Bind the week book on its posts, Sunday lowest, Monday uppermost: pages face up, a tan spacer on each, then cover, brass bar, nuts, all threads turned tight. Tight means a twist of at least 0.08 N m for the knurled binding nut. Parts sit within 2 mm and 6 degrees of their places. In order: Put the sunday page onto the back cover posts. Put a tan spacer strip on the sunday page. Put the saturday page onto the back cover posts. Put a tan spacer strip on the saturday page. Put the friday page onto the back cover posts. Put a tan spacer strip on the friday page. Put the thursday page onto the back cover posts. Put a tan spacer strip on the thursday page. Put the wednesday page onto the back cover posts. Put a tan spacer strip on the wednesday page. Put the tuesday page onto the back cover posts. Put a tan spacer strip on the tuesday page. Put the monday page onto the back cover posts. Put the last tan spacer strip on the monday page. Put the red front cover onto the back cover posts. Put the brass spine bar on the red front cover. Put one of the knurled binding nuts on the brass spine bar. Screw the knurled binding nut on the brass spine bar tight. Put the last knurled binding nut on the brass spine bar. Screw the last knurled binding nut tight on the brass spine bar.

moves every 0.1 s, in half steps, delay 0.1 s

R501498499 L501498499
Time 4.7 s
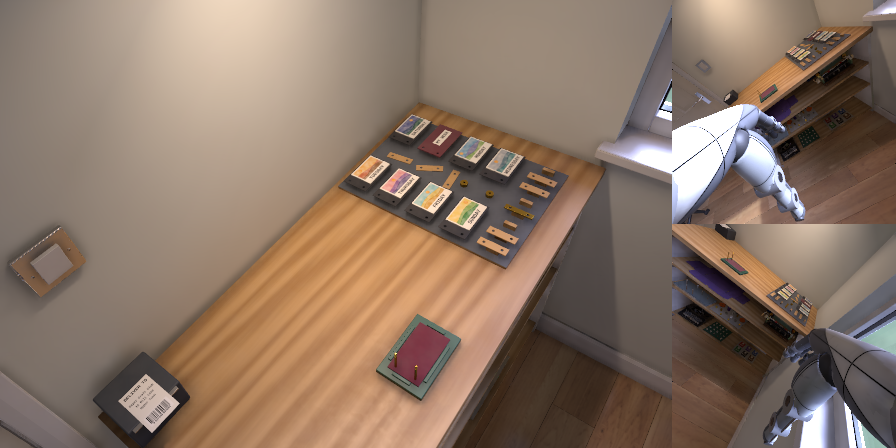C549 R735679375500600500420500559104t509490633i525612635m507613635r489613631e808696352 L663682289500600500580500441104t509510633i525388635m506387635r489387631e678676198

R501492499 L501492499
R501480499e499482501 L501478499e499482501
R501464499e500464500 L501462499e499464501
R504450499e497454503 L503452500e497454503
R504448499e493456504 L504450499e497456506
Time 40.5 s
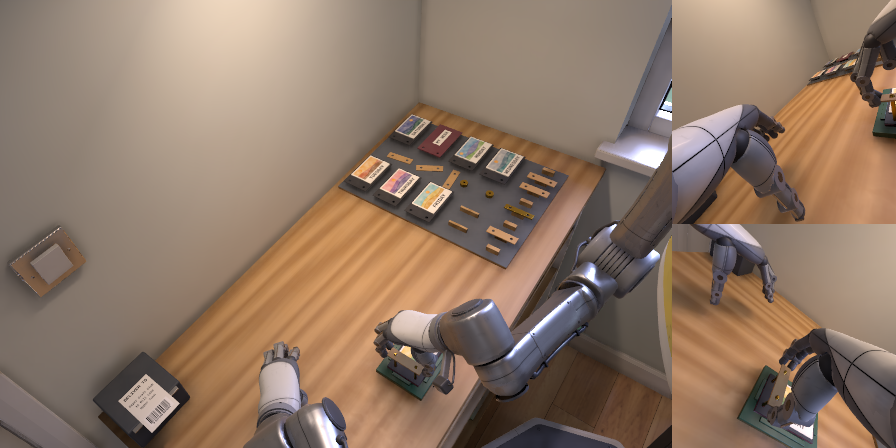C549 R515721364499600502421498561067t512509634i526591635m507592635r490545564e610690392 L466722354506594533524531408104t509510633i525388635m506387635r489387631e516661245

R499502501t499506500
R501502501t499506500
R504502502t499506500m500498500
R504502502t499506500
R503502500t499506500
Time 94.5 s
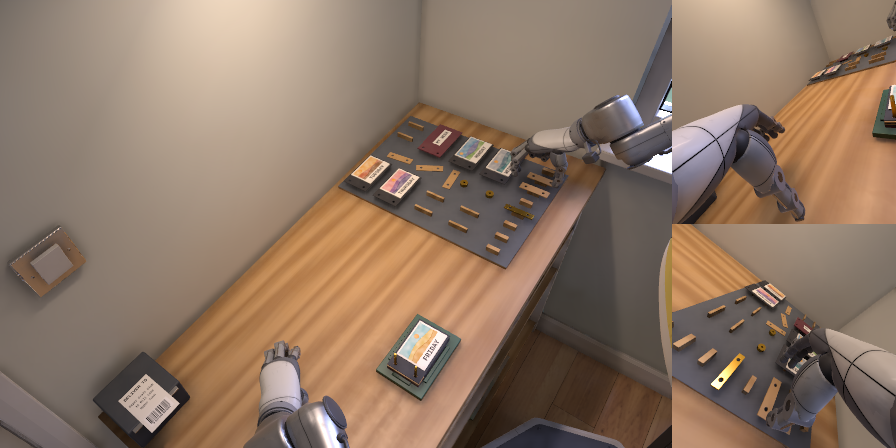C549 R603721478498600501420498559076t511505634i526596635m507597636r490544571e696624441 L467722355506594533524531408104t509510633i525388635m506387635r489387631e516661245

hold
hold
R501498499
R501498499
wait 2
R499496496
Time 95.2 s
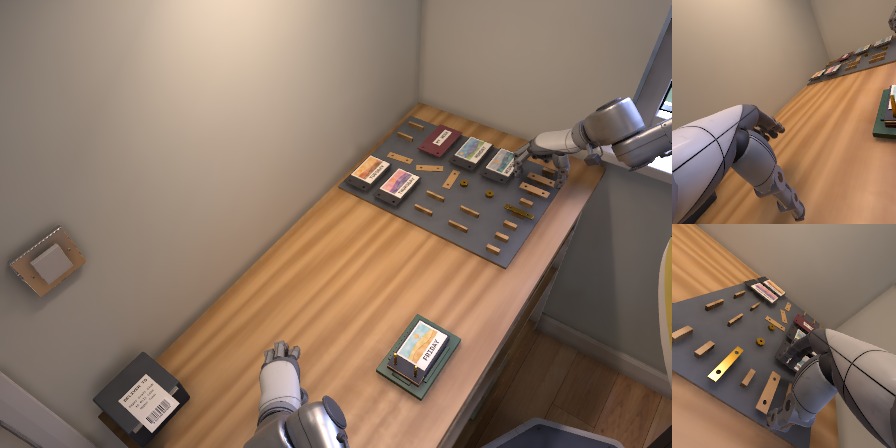C549 R604722478498600501420498560076t511505634i526596635m507597636r490544571e696625441 L467722355506594533524531408104t509510633i525388635m506387635r489387631e516661245

hold
hold
hold
R503508497500502500500
R502520496
R502528496501504499500
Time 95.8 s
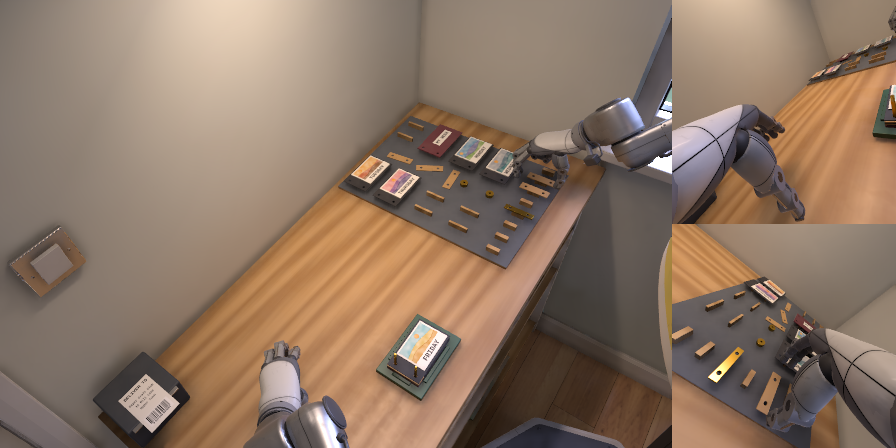C549 R604724478498600501420498560076t511505634i526596635m507597636r490544571e695627440 L466722355506594533524531408104t509510633i525388635m506387635r489387631e516661245

R500528497
R500522497
R501516499
R501510499
R501506499
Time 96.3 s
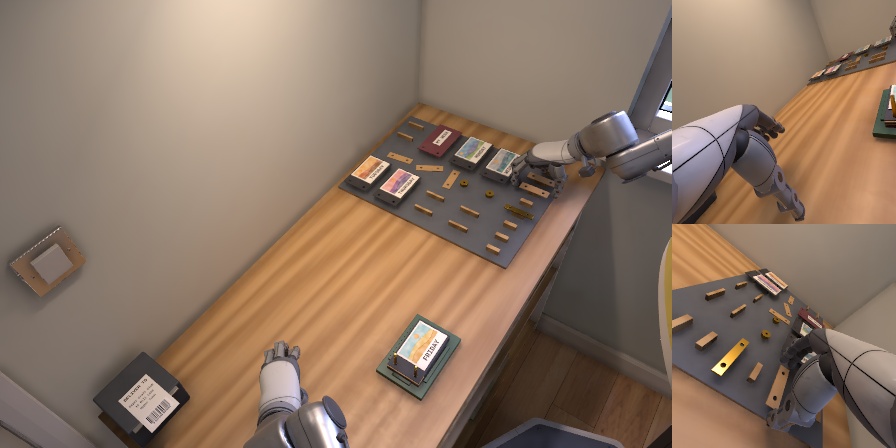C549 R604731478499600501421498561076t511505634i526596635m507597636r490544571e694633438 L466722355506594533524531408104t509510633i525388635m506387635r489387631e516661245

hold
hold
hold
Rt501503500i499496500m500497500
Rt501505500i499495500m500495500
Ri500495500m500495500
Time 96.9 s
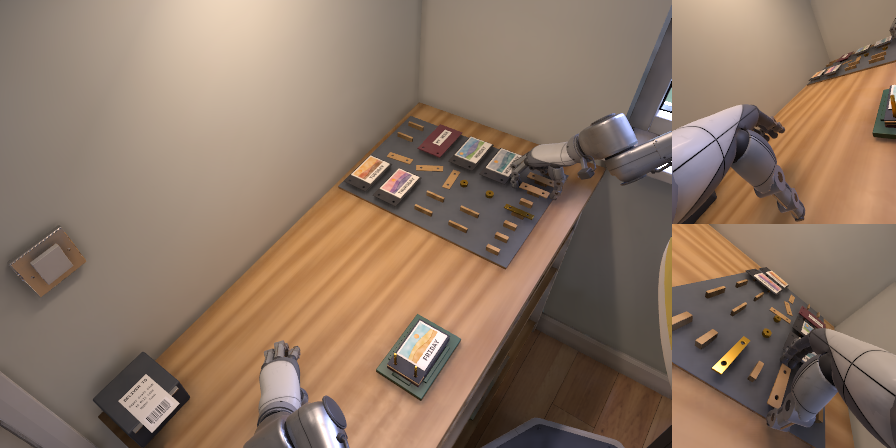C549 R604731478499600501421498561070t512507634i525593635m507595636r490544571e694633438 L466722355506594533524531408104t509510633i525388635m506387635r489387631e516661245

Rt501505500i500495500m500495500
Rt500499500i501500500m500495500
Rt500503500i500499500m500499500
Rt500506500i500498500m500499499r500500498
Rt501507500r500500497
Rt500506500i499497500m500497499r500500497
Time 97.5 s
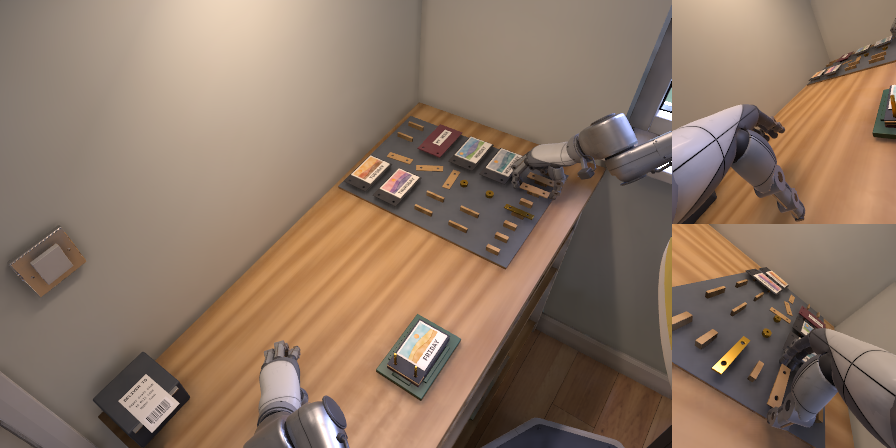C549 R604731478499600502421498561067t512509634i526592635m507592635r490544570e694633438 L466722355506594533524531408104t509510633i525388635m506387635r489387631e516661245

Rt500506500r500500497
Rt500506500r500500497
Rt500506500i500497500r499501498
hold
R502494496
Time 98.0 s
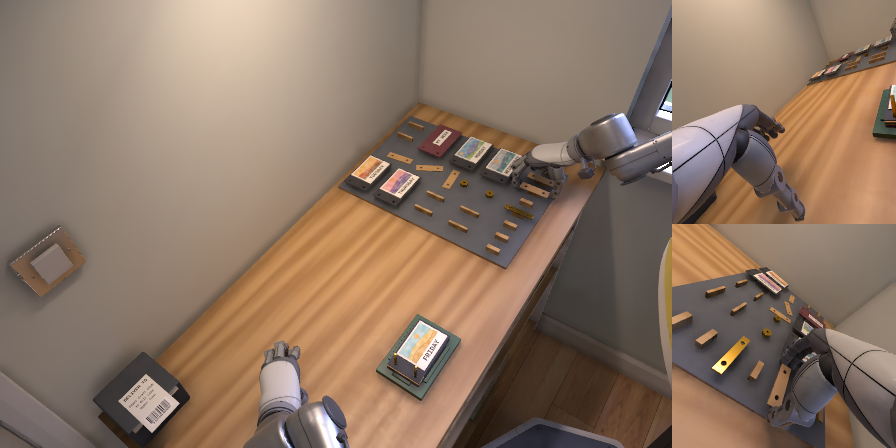C549 R604731478499600502421498561067t512509634i526592635m507592635r489544565e694633438 L466722355506594533524531408104t509510633i525388635m506387635r489387631e516661245

R502486496
R500474497
R500464497
R492456491
R478448482e498466524
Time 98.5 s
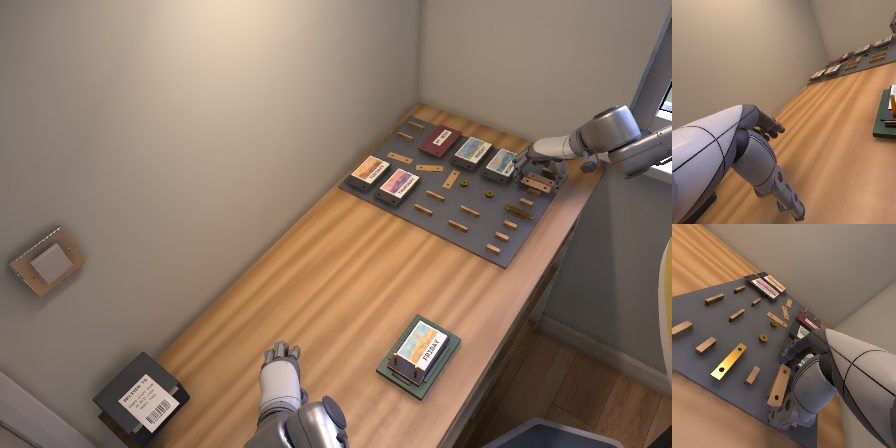C549 R603724477499600502421498561067t512509634i526592635m507592635r489545565e695628439 L467722355506594533524531408104t509510633i525388635m506387635r489387631e516661245

R456452470e487482527
R435470454e472512526
R420484444e460540524
R413490440e450554523
R411492438e443562518
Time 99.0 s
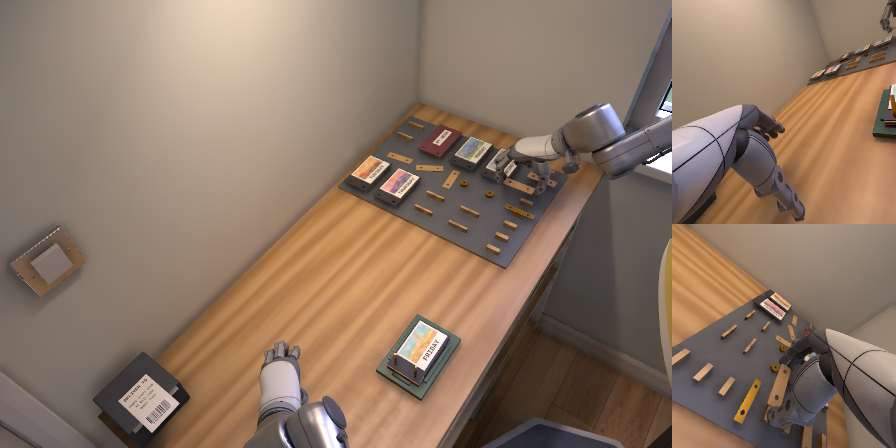C549 R585717465499600502421498562067t512509634i526592635m507592635r489545565e687633446 L466722355506594533524531408104t509510633i525388635m506387635r489387631e516661245

R411494438t500506500m499498500r500500499e439566517
R415494437499498501500t500506500
R418492434t500506500
R421492428t499505500m500497500
R423492424t499505500
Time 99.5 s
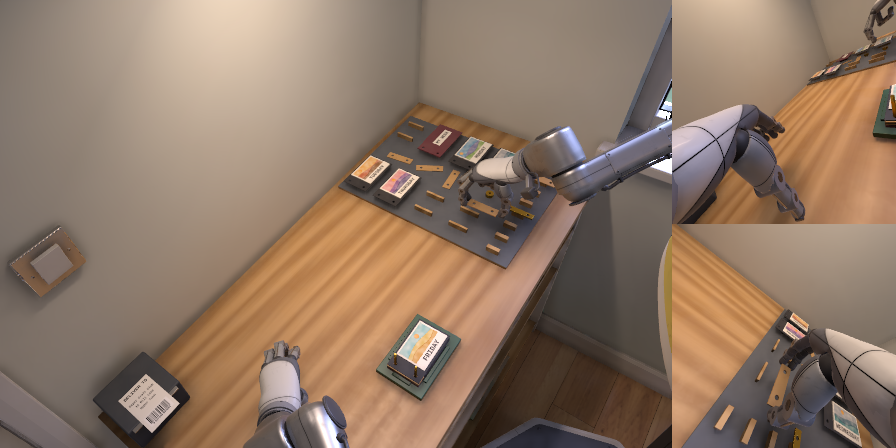C549 R560715446498600501421498561067t512509634i526592635m507592635r489545564e669653446 L466722355506594533524531408104t509510633i525388635m506387635r489387631e516661245

R429492422t499506500e420572482
R433494417t499506500e419568475
R436494415t499506500m500498500e419566467
R440494411t499506500e419564458
R446494408t499506500e422560453
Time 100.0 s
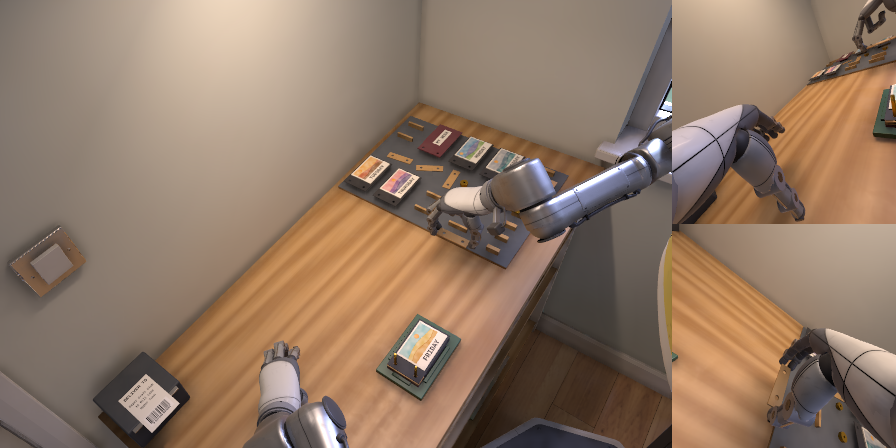C549 R543714426498600502421498561067t512509634i526592635m507592635r489545564e648671438 L466722354506594533524531408104t509510633i525388635m506387635r489387631e516661245

R450492407t499505500e424554448
R456492404t499505500i500497500e427548443
R460494400499498501500t499505500e431542439
R463496400t499506500e433536434
R465494401t499506500e431532433
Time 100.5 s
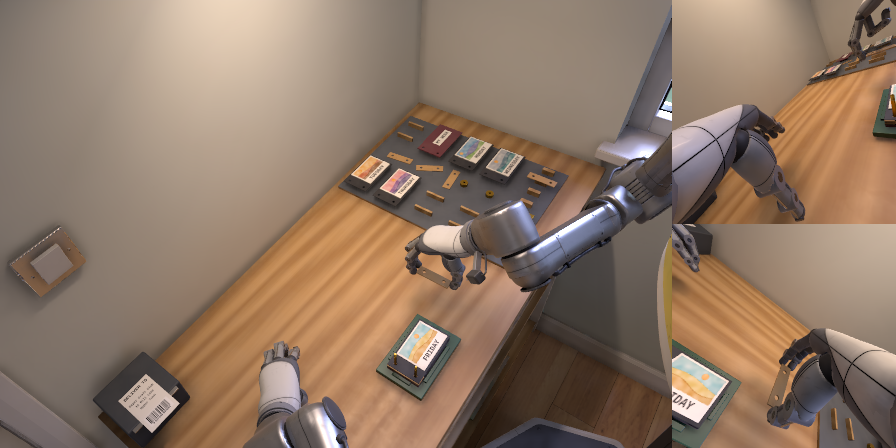C549 R531713399498600501420498560067t512509634i526591635m507592635r489545564e629684422 L466722354506594533524531408104t509510633i525388635m506387635r489387631e516661244

R466494403t499506500e433526432
R465494401t499505500e434520430
R469496409t499505500e440514433
R471500417500500500500t498506500e449510441
R478506436t498506500
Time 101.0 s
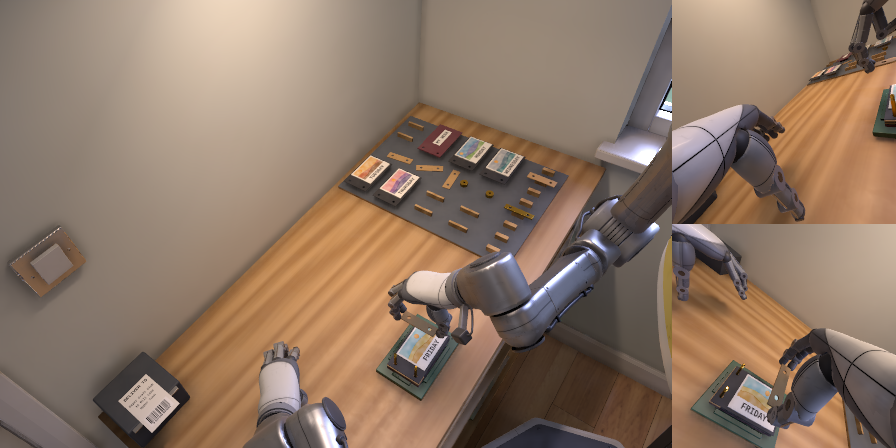C549 R521712374498600502421497561067t512509634i526591635m507592635r489545564e613689404 L466722354506594533524531408104t509510633i525388635m506387635r489387631e516661244

R483516456t498506500
R489520474t498505500
R493516487t498505500
R496512493t498506500
R499510496t498506500
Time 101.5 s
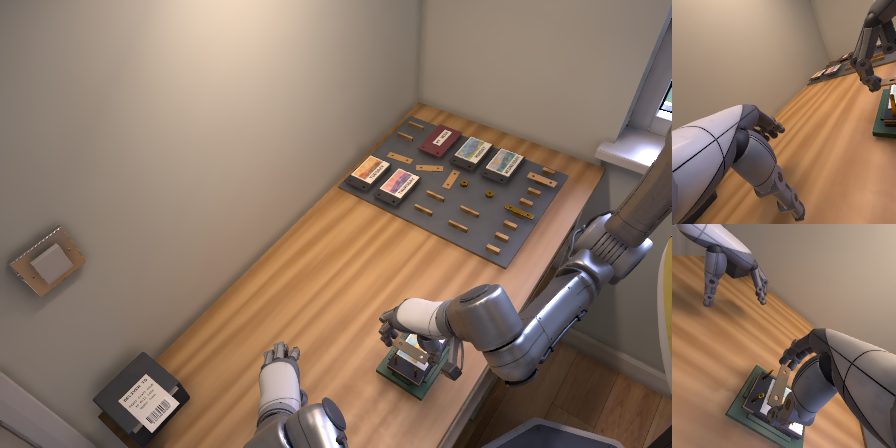C549 R517717366498600502420498561067t512509634i526591635m507592635r489545564e609690398 L466722354506594533524531408104t509510633i525388635m506387635r489387631e516661244

Rt498506499
Rt498505499
R501500501t498505500
Rt498505500
Rt498506500
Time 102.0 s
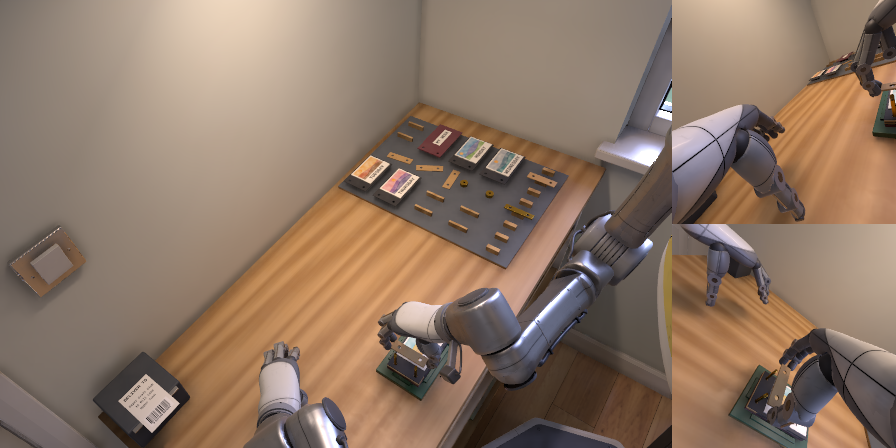C549 R517717366498600501420498560067t512509634i526591635m507592635r489545564e609690398 L466722354506594533524531408104t509510633i525388635m506387635r489387631e516661244

Rt498506500
R504498502t498506500
R506498503t498506500
Rt498506500
Rt498505500
R501500501t498505500
Rt498506499
Rt498506499
R500498497t498506500
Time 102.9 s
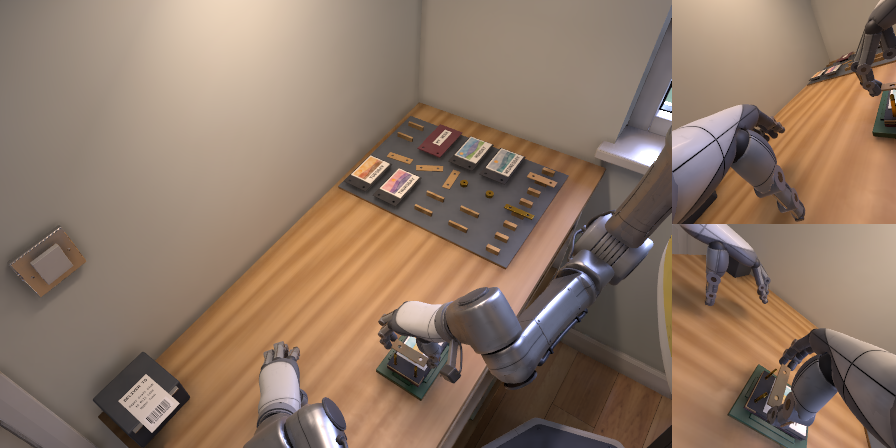C549 R517718366498600501420498561067t512509634i526591635m507592635r489545564e610690398 L466722354506594533524531408104t509510633i525388635m506387635r489387631e516661244

R496498493t498505500
R493500490500502500500t498505500
R493502490t498506500
R496502493t498506500
R499502496t498506500
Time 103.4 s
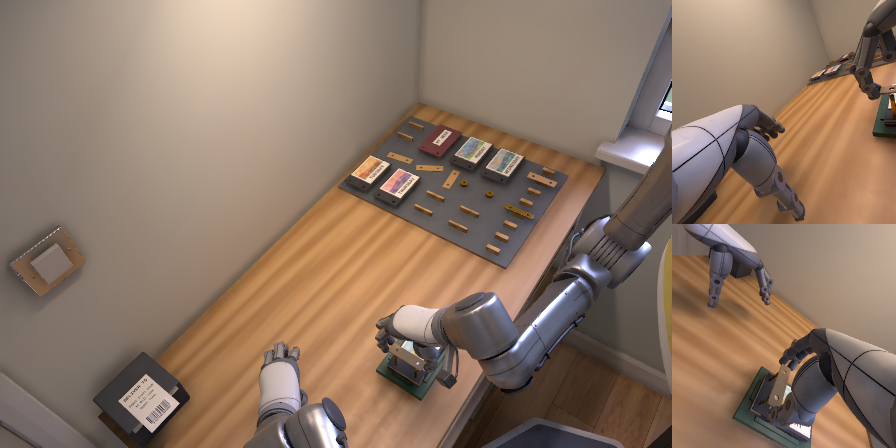C549 R515718364498600502421498561067t512509634i526591635m507592635r489545564e607690396 L466722354506594533524531408104t509510633i525388635m506387635r489387631e516661244

R500504500t498506500
R501504501t498505500
R503502500t498505500
R501500499t498506500
R501500501t498506500
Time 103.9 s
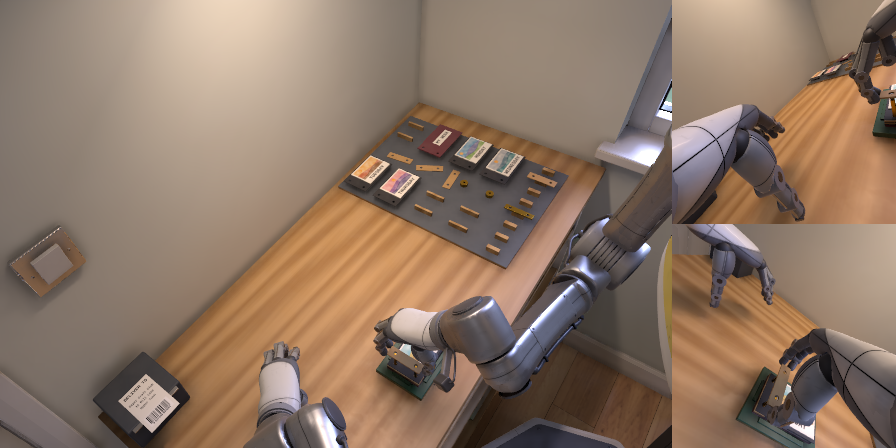C549 R515719364498600502421498561067t512509634i526591635m507592635r489545564e607690395 L466722354506594533524531408104t509510633i525388635m506387635r489387631e516661244

R501500504t498506499
R506500503t498506499
Rt498505500
R503500500t498505500
R500502500t498506500e493498504
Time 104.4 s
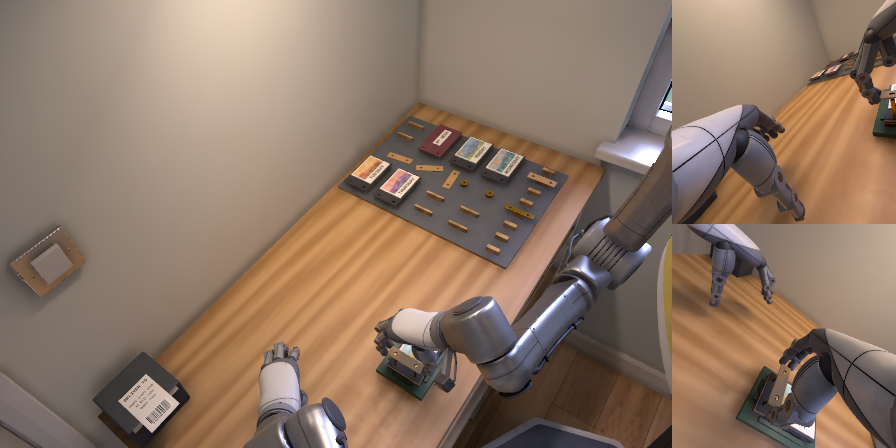C549 R515719364498600501421498561067t512509634i526591635m507592635r489545564e608690396 L466722354506594533524531408104t509510633i525388635m506387635r489387631e516661244

Rt498506500e493498504
R501500501500502500500t498506500
Rt498506500
Rt498506500
Rt498505500
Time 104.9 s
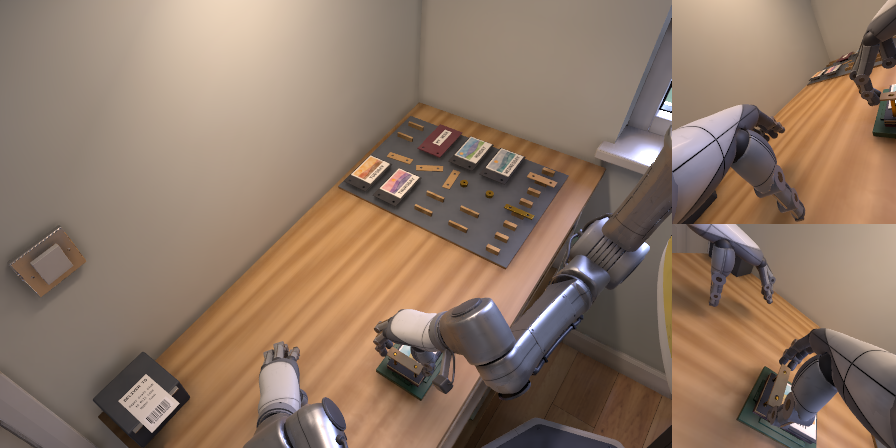C549 R515720364498600502421498562067t512509634i526591635m507592635r489545564e607690396 L466722354506594533524531408104t509510633i525388635m506387635r489387631e516661244

R501500499t498505500
Rt498506500
R503500500t498506500
R504500504t498506499
R506500503t498506499
R506500500t498505500
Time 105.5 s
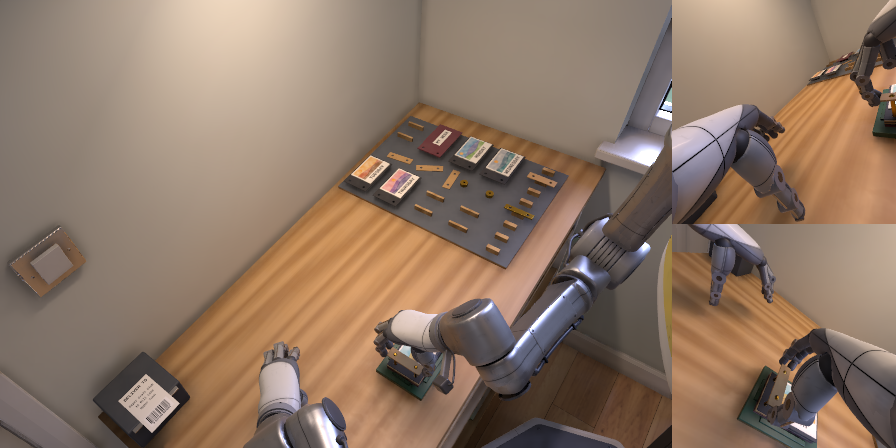C549 R515720364498600502421498562067t512509634i526591635m507592635r489545564e608690396 L466722354506594533524531408104t509510633i525388635m506387635r489387631e516661244

R501502499t498505500
Rt498505500
R501502501t498506500
Rt498506500
R503502503t498506500
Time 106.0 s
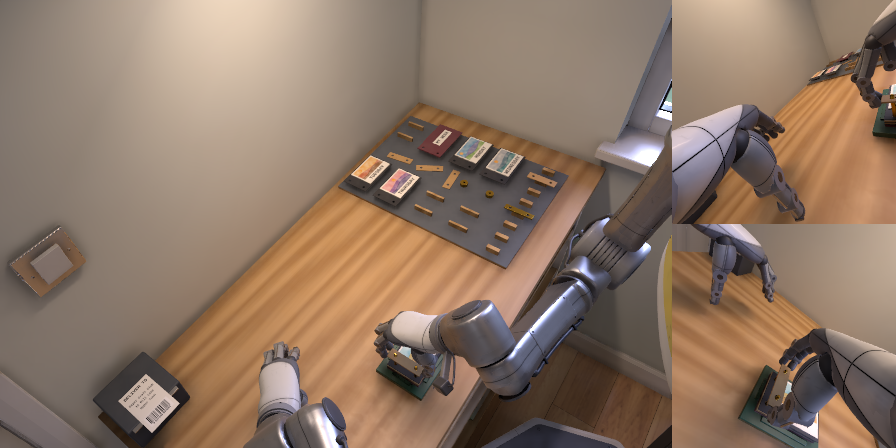C549 R515721364498600502421498562067t512509634i526591635m507592635r489545564e608690396 L466722354506594533524531408104t509510633i525388635m506387635r489387631e516661244

R503502500t498506500
R503502500t498506500
R501504501t498505500
R501512501t498505500
R503518500t498506500
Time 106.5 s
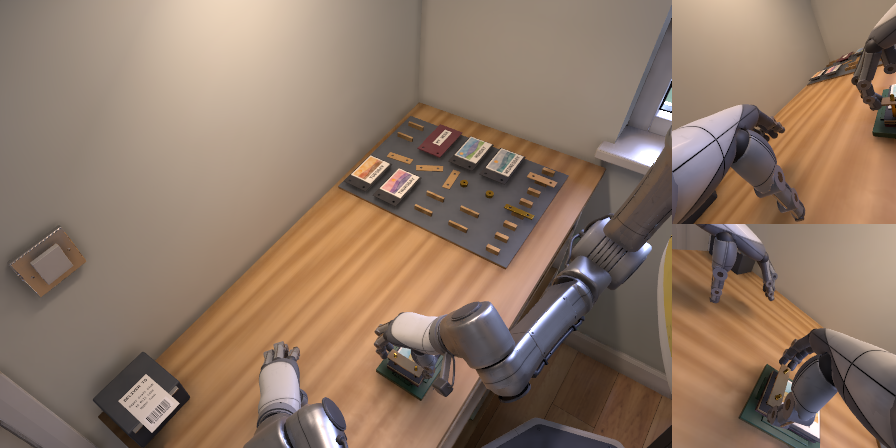C549 R515723364498600502422498562067t512509634i526591635m507592635r489545564e608690396 L466722354506594533524531408104t509510633i525388635m506387635r489387631e516661244

R503522500t498506499
R503522503t498506499
R501516501t498505500
R501512501t498505500
R503506500t498506500
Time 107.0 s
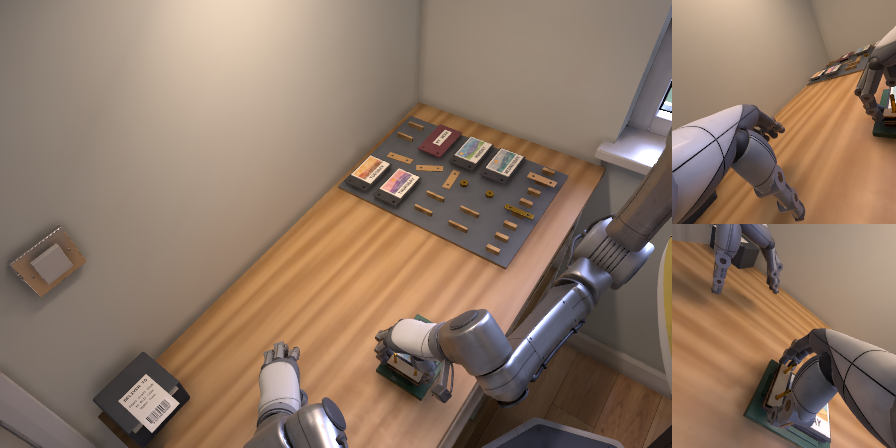C549 R515728364498600502421498562067t512509634i526591635m507592635r489545564e609690396 L466722354506594533524531408104t509510633i525388635m506387635r489387631e516661244

Rt498506500e494500508
Rt498506500
Rt498505500
Rt498504500i500498500
R501498501t499501500i500499500m500499500
R501496501t500499500i500501500m500501500
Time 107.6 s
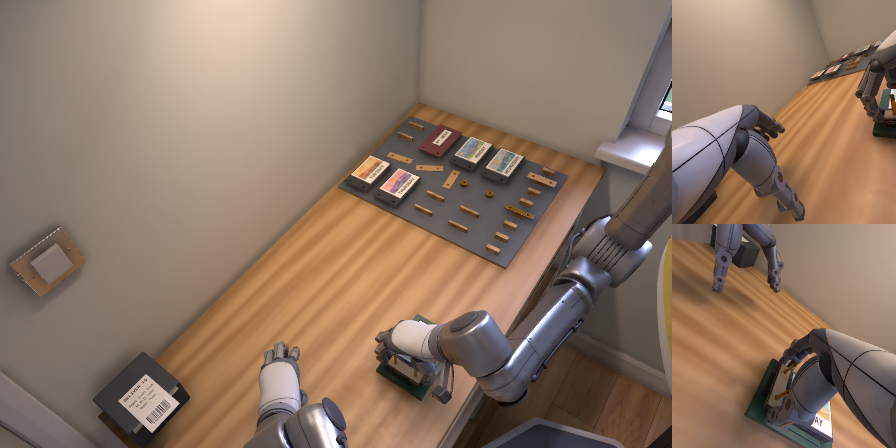C549 R515729364498600502421498562067t512508634i526591635m507592635r489545564e609690397 L466722354506594533524531408104t509510633i525388635m506387635r489387631e516661244

R501494501
R503494500i500501500m500502500
R503490500t500499500i500502500
R503482500t500497500i500503500m500503500
R501470501i500503500m500503500
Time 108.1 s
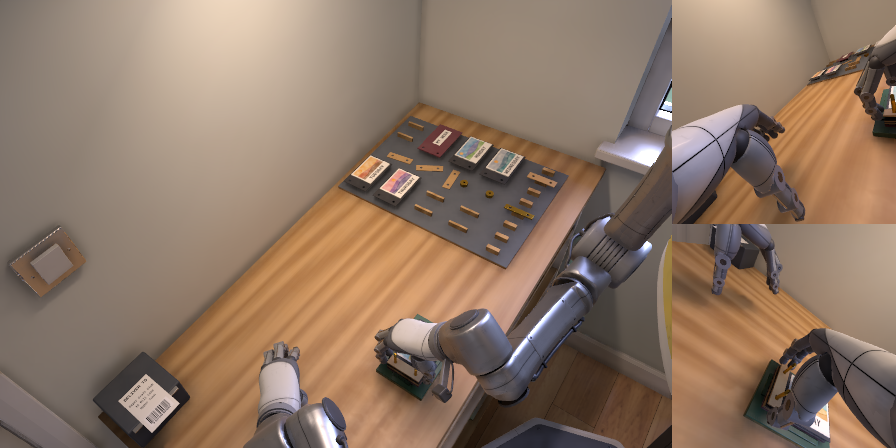C549 R515726364498600502422498562072t511506634i526594635m507594635r489545564e608690396 L466722354506594533524531408104t509510633i525388635m506387635r489387631e516661244

R503460503t500499500i500503500r500499503
R504446516r500499505
R503438533r500499505
R505456564r500500504e500494544
R507486592e517490567
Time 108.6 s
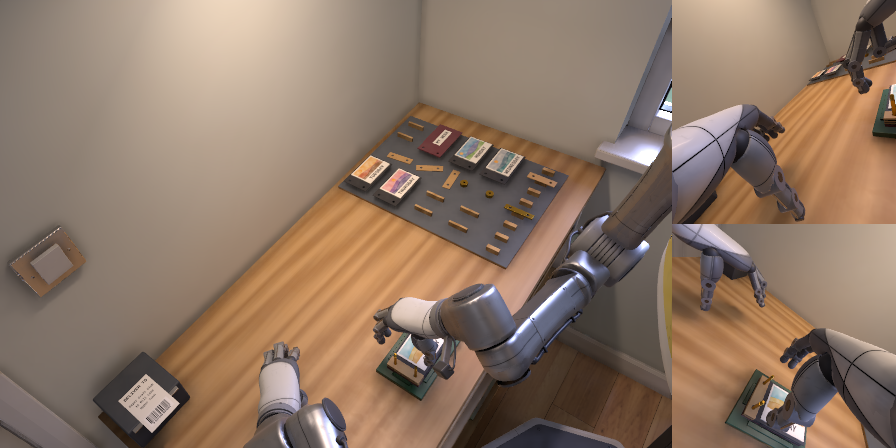C549 R516713374498600501421498562075t511505634i526597635m507596635r489543571e608689400 L466722354506594533524531408104t509510633i525388635m506387635r489387631e516661244

R508502605e528488573
R510504606e531486570
R507504606e531484570
R507504603e531480567
R508504605e531478565
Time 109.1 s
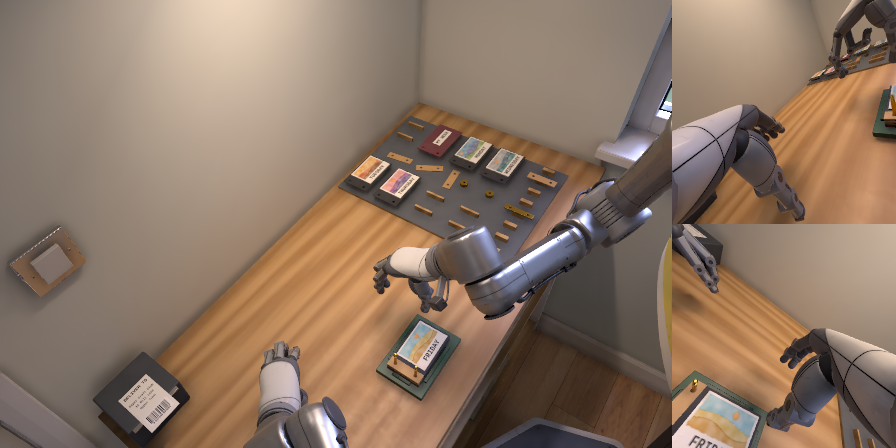C549 R517715402498600501421498562075t511505634i526597635m507597635r489544571e616685419 L466722354506594533524531408104t509510633i525388635m506387635r489387631e516661244

R508504605e531474565
R508504605
R507502606
R508502605
R507504603e524466557
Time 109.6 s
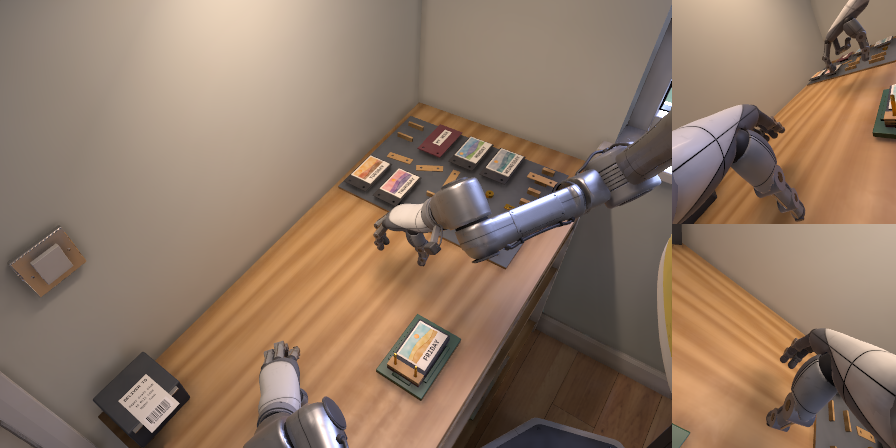C549 R519716429498600501421498562075t511505634i526597635m507597635r489544571e625678435 L466722354506594533524531408104t509510633i525388635m506387635r489387631e516661244

R508504602
R507502603
R508502605
R507502603e513462546
R507504603
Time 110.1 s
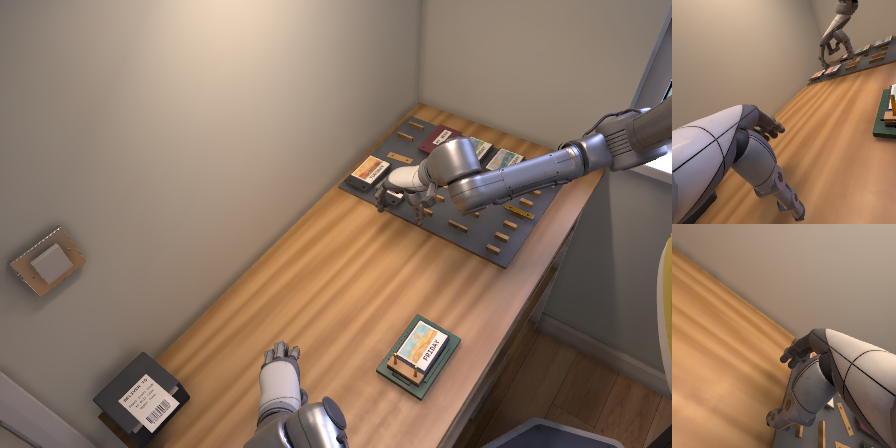C549 R520718457499600501421498562075t511505634i526597635m507597635r489544571e630668449 L466722354506594533524531408104t509510633i525388635m506387635r489387631e516661244

R507502603
R507502601
R509502596
R506504579
R505508561
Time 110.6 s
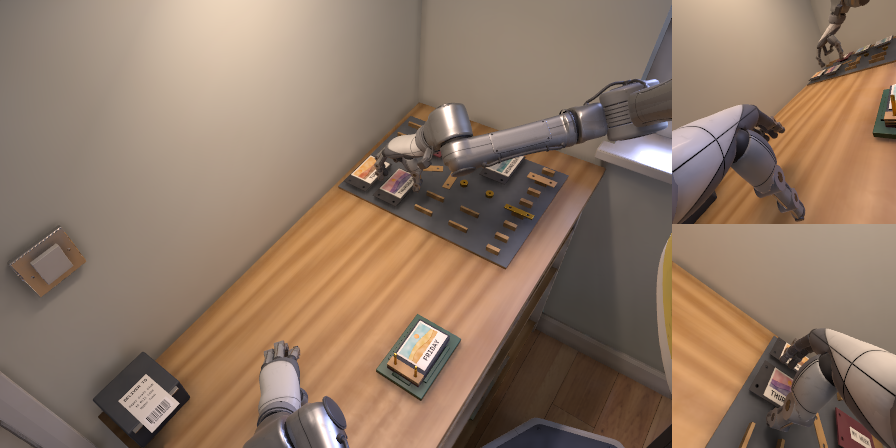C549 R522719484498600501421498562075t511505634i526597635m507597635r489544571e631659457 L466722355506594533524531408104t509510633i525388635m506387635r489387631e516661244

R505512537
R502514517
R501508504
hold
hold
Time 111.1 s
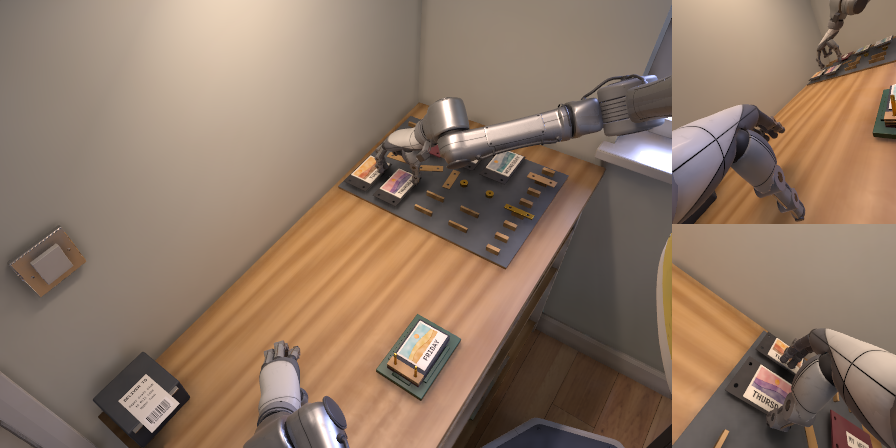C549 R522722489498600501421498562075t511505634i526597635m507597635r489544571e630659458 L466722355506594533524531408104t509510633i525388635m506387635r489387631e516661244

hold
hold
hold
R500496494
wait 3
R501510499e496498501
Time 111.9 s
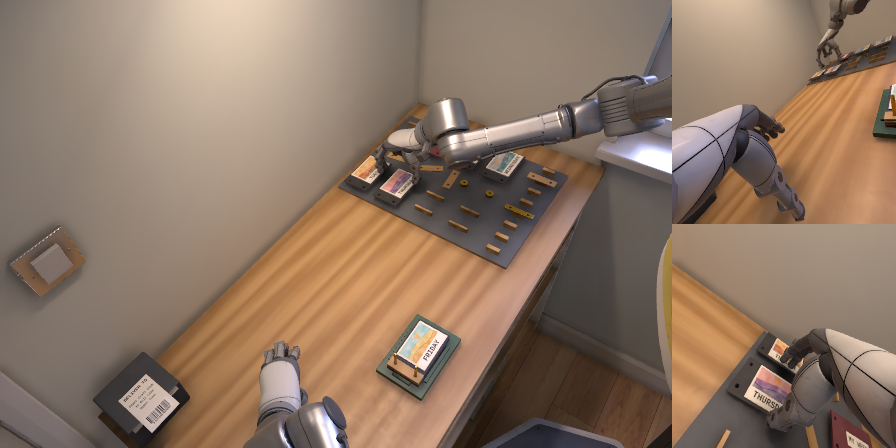C549 R522722489498600501421498562075t511505634i526597635m507597635r489544571e630659458 L466722355506594533524531408104t509510633i525388635m506387635r489387631e516661244

R503520497500498500500e493502498
R503526497
R503528497
R501522499
R501516499
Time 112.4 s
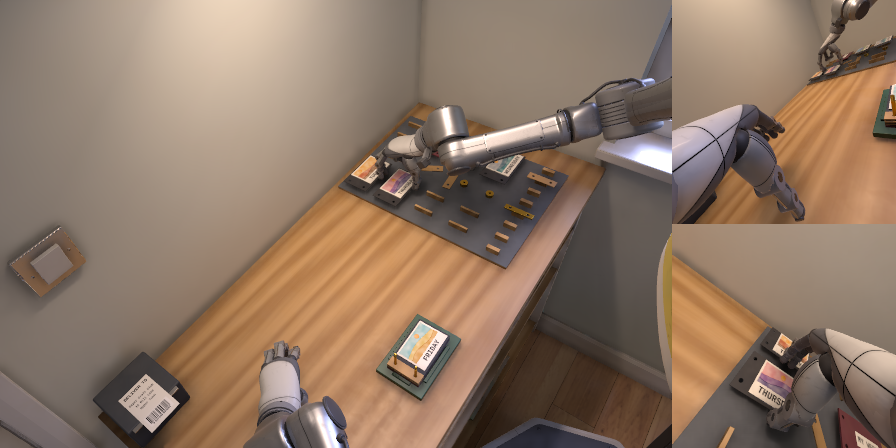C549 R522729489498600501421498561075t511505634i526597635m507597635r489544571e629661456 L466722355506594533524531408104t509510633i525388635m506387635r489387631e516661244

R501510499
R503506497
hold
hold
hold
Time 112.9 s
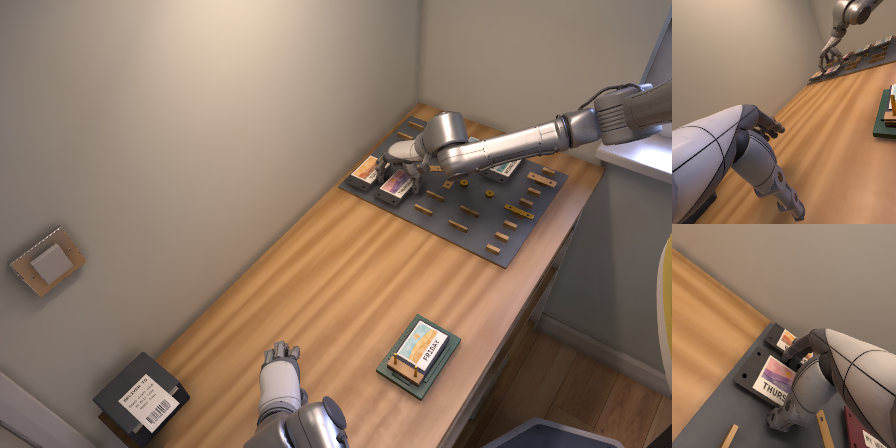C549 R522731489498600501421498561075t511505634i526597635m507596635r489544571e628662455 L466722355506594533524531408104t509510633i525388635m506387635r489387631e516661244

Rt500503500i500496500m500497500
Rt501504500i500495500m500495500
Rt501504500i500495500m500495500
Rt501504500i500495500m500495500
Rt500499500i500495500m500499500
Rt500504500i499499500m500499500
Rt500508500i499499500m500498499r500500497
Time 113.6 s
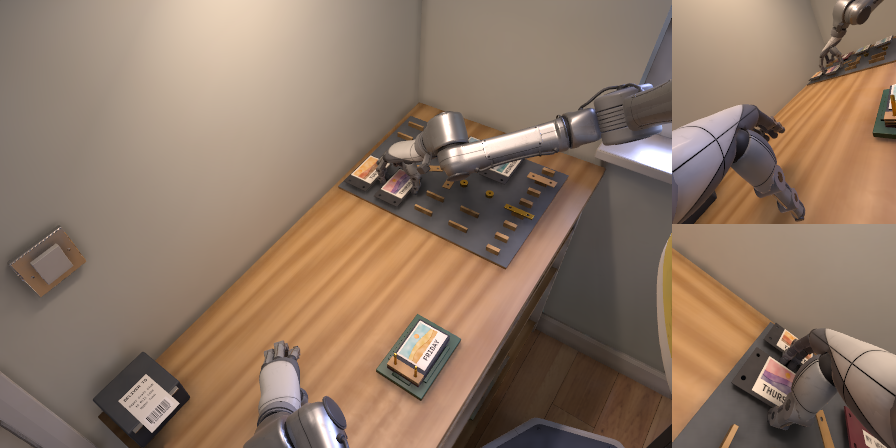C549 R522731489498600501421498561068t511507634i526591635m507592635r489544571e628662455 L466722355506594533524531408104t509510633i525388635m506387635r489387631e516661244

Rt501509500
Rt500507500i500497500m500496500r500500497
Rt500506500i500496500r500500497
Rt500506500r500500497
Rt500507500r500501497
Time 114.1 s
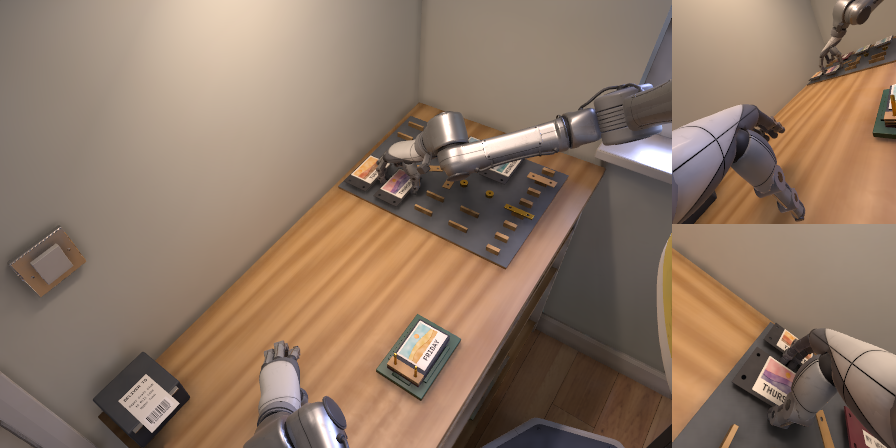C549 R522731489498600501421498561066t512509634i526592635m507592636r489544567e628662455 L466722355506594533524531408104t509510633i525388635m506387635r489387631e516661244

hold
R501492499t500507500r500501498
R501484499
R500474497
R502464496
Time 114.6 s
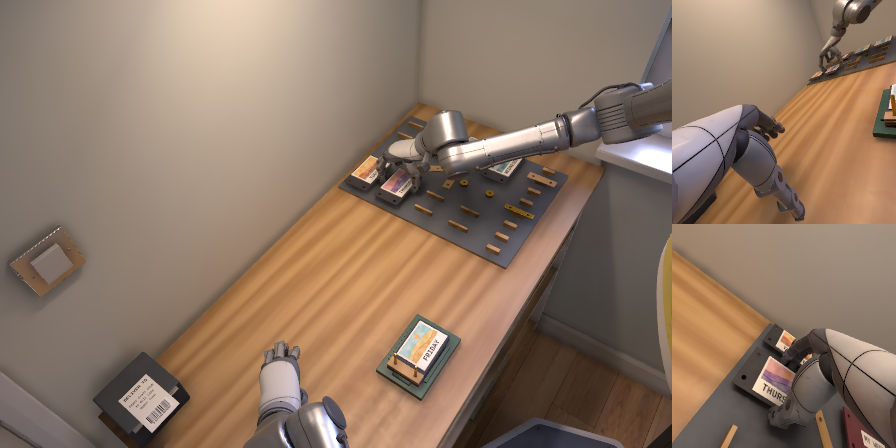C549 R522729489498600501421498561066t512509634i526591635m507592636r489545563e629661456 L466722355506594533524531408104t509510633i525388635m506387635r489387631e516661244

R500454486t500507500r500501499
R499446467t500507500
R500452442t500507500
R501468417t500507500
R500482398t500507500e501524477
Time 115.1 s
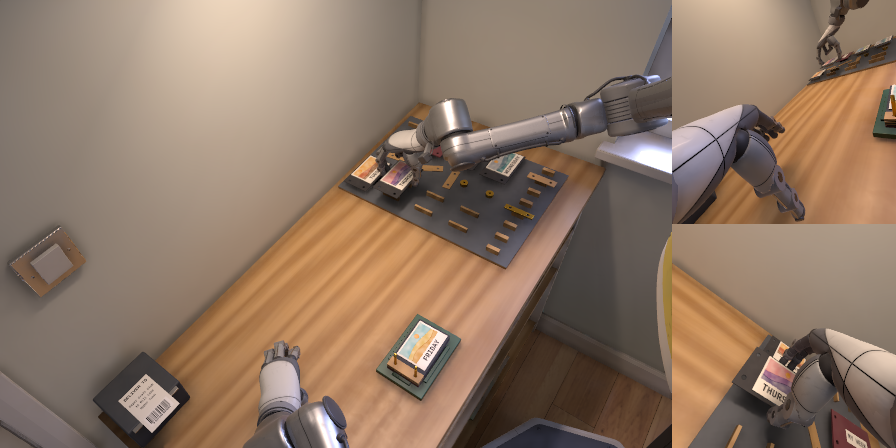C549 R522718480498600502421497561066t512509634i526591635m507592636r489546562e632660456 L466722355506594533524531408104t509510633i525388635m506387635r489387631e516661244

R499490391t500507500e495530472
R497492392t500507500i500497500e490534466
R497494390t500507500e486536461
R499494391t500507500e483536458
R500494392t500507500e480538456
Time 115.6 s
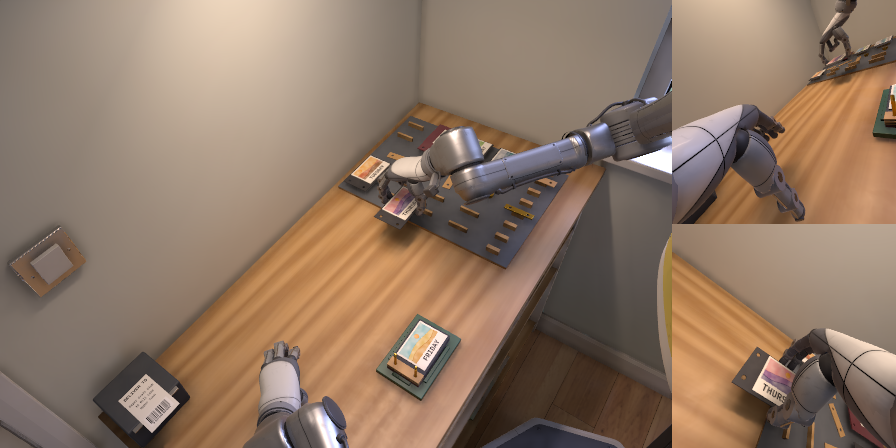C549 R521715451498600502421497561066t512509634i526591635m507592636r489546562e631670446 L466722354506594533524531408104t509510633i525388635m506387635r489387631e516661244

R502492391t500507500e479538454
R502492391t499507500e476536451
R502492391t499507500e473534448
R504494391t499507500e473534445
R507494394t499507500e476532443
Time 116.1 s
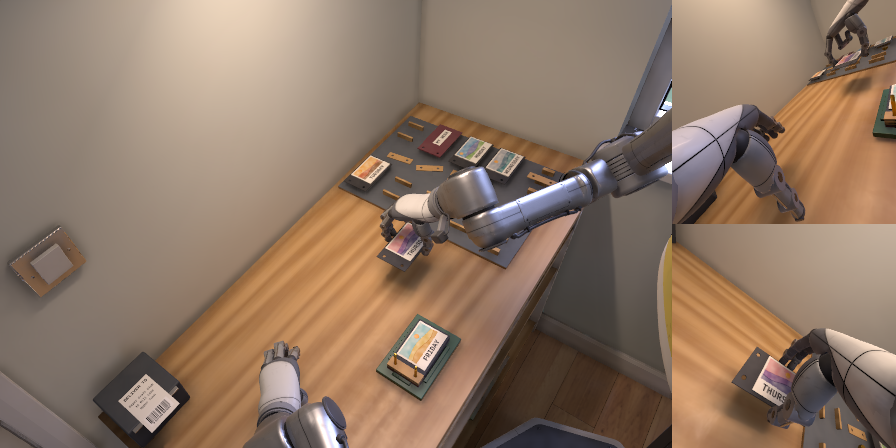C549 R522714419498600502421497561066t512509634i526591635m507592636r489546562e625679432 L466722354506594533524531408104t509510633i525388635m506387635r489387631e516661244

R509494393t499507500e476530440
R514492393t499507500e479528437
R519494394t499507500e483526436
R520496402t499507500e488522440
R518498411t499507500
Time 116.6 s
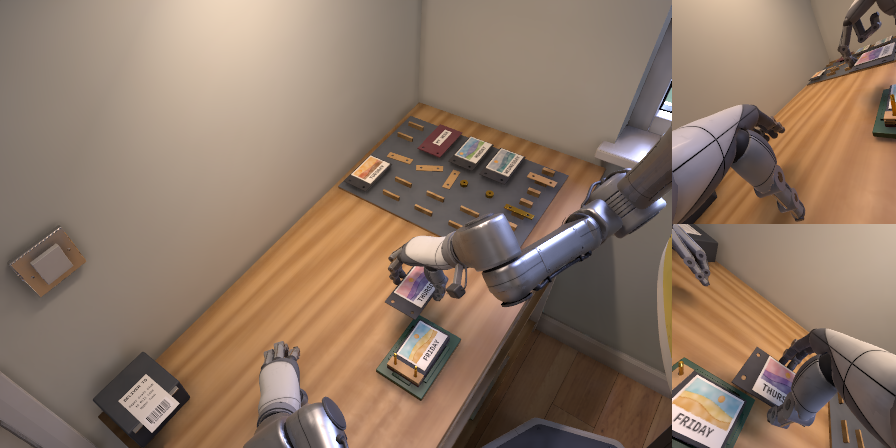C549 R525712390498600502421497561066t512509634i526591635m507592636r489546562e621687415 L466722354506594533524531408104t509510633i525388635m506387635r489387631e516661244

R513506430t499507500
R506516451t499507500
R499520470t499507500
R496518484t499507500
R499514493t499507499
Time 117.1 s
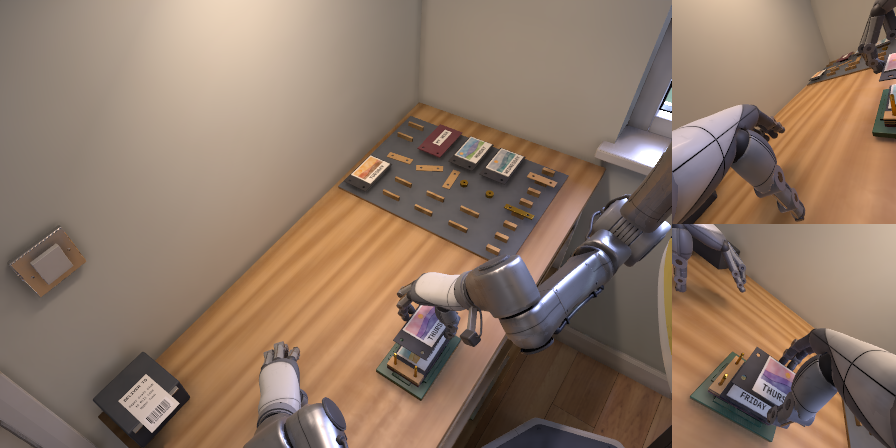C549 R526715378498600502421498561066t512509634i526591635m507592636r489546562e620689406 L466722354506594533524531408104t509510633i525388635m506387635r489387631e516661245

R499510496t499507499
R500506497t499507500
Rt499507500
Rt499507500
Rt499507500
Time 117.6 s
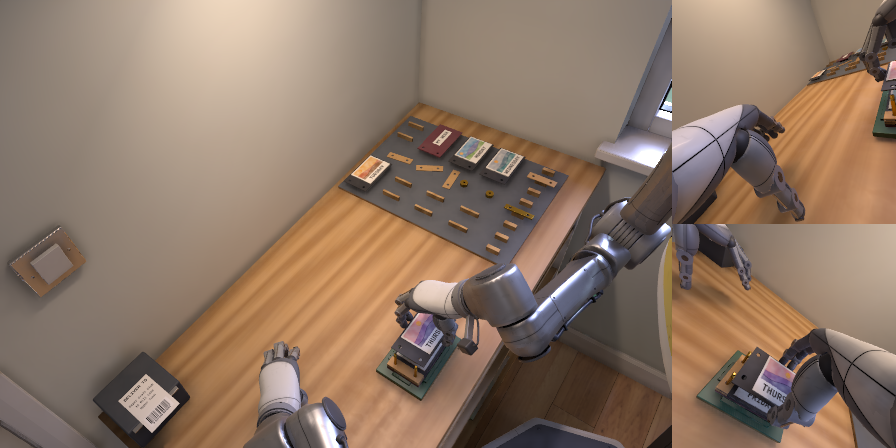C549 R526718377498600501421498561066t512509634i526591635m507592636r489546562e620689406 L466722354506594533524531408104t509510633i525388635m506387635r489387631e516661244

Rt499507500
Rt499507500
Rt499507500
R503498503t499507500
Rt499507500
R503500503t499507500
Rt499507500
Rt499507500
R501498499t499507500
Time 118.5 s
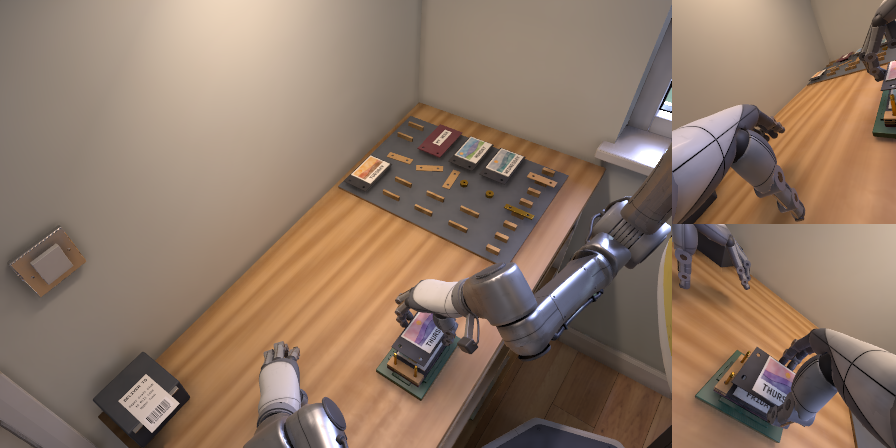C549 R526718377498600501421498561066t512509634i526591635m507592636r489546562e620689406 L466722354506594533524531408104t509510633i525388635m506387635r489387631e516661244

R499498496t499507500
R496500493t499507500
R495500489500498500500t499507500
R493502487t499507500e486500500
R495502491t499507499
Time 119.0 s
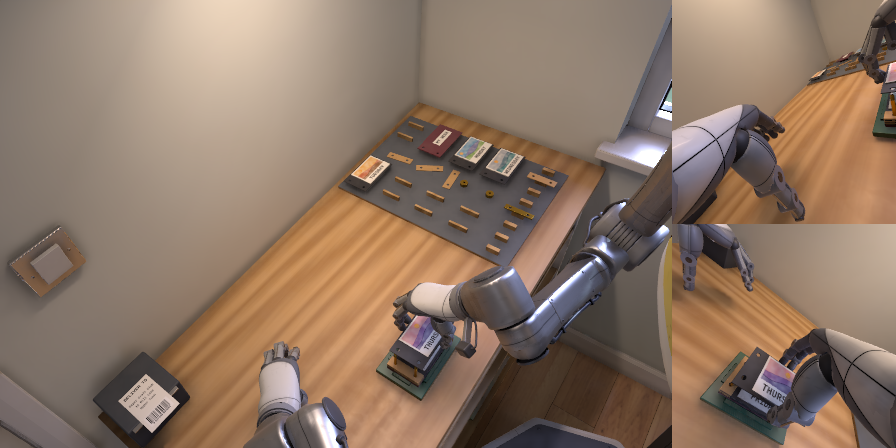C549 R524718375498600501420498561066t512509634i526591635m507592636r489546562e618689405 L466722354506594533524531408104t509510633i525388635m506387635r489387631e516661244

R497502497t499507499
R500502500t499507500i500497500
R503504500t499507500
R501502499t499507500
Rt499507500
